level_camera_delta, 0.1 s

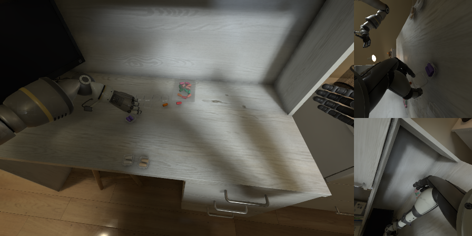R 297 181 200, -90 -11 42, 35 40 85, 81, tips 13 -10 103, 18 89 104, 3 90 105, -11 90 102, -24 88 86. L -170 447 414, 35 79 51, -82 0 57, 19, tips 13 -16 104, 13 -60 105, 5 -37 56, -8 -34 50, -18 -34 45. Camera 1230, 0 77 63, 100 0 0

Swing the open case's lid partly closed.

R500500500 L500499499502500499485t500497500i500502500m500500500r500499500l500500500
